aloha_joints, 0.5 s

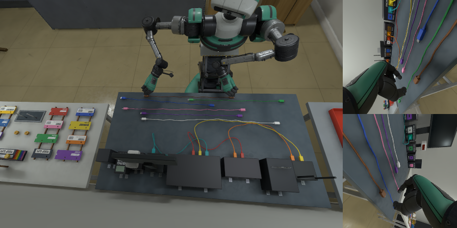R joints 120 107 -115 131 26 -69 21, 433 -518 70, 1 -70 -71, 100 2 0, 14, tips 15 26 124, 16 67 126, 6 43 74, -10 40 66, -21 39 60. L joints 121 8 -113 116 67 -111 88, 430 63 66, 0 69 -72, -100 0 -1, 14, tips 15 -27 124, 15 -67 125, 6 -43 74, -10 -40 66, -21 -39 59. Torso joints 166. Base. Camera 990 -224 939, -41 -11 -91, -8 99 -8
[2.107, 0.148, -1.971, 2.020, 1.175, -1.934, 1.537, 0.14, 0.015, -0.027, 0.124, 0.015, -0.067, 0.125, 0.006, -0.043, 0.074, -0.010, -0.040, 0.066, -0.021, -0.039, 0.059, 2.092, 1.874, -2.011, 2.290, 0.461, -1.211, 0.364, 0.15, 0.015, 0.026, 0.124, 0.016, 0.067, 0.126, 0.006, 0.043, 0.074, -0.010, 0.040, 0.066, -0.021, 0.039, 0.060, 0.166, 0.000, 0.000, 0.000]

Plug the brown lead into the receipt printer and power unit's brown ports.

[2.109, 0.101, -2.044, 1.997, 1.180, -1.870, 1.585, 0.14, 0.014, -0.027, 0.124, 0.015, -0.067, 0.125, 0.006, -0.043, 0.074, -0.010, -0.040, 0.065, -0.021, -0.039, 0.059, 2.063, 1.843, -2.073, 2.264, 0.390, -1.184, 0.447, 0.14, 0.015, 0.026, 0.124, 0.015, 0.067, 0.126, 0.006, 0.043, 0.074, -0.010, 0.040, 0.066, -0.021, 0.039, 0.059, 0.167, 0.000, 0.000, 0.000]
